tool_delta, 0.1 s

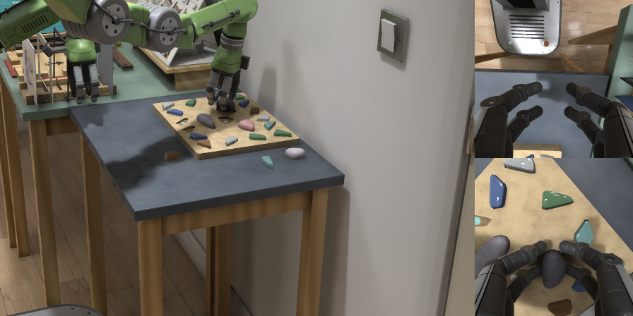R -26 717 1907, -17 98 5, 32 0 95, 15, tips 18 -16 145, 18 15 144, -18 23 146, -18 -23 146. L -360 682 1835, 3 100 1, -40 0 92, 30, tips 18 23 147, 18 -23 146, -18 -23 147, -18 23 146. Base. Camera 757, 1 42 91, 100 -2 0

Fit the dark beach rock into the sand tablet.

R500499499500500500499t500499500i500500500m500492498r500508498 L500500500500500500499t500500499i500500500m500501500r500500500 B500500500
